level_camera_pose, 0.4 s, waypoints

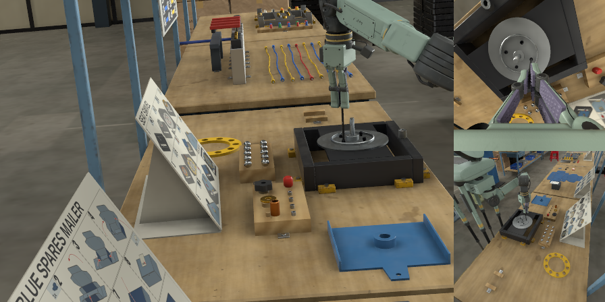R 248 435 1765, 0 100 3, -50 3 -86, 4. Base. Camera 614, -3 29 96, 100 9 0
R562609691500600503450503414004 B500500500

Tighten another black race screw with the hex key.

R562607691500600503446503416000
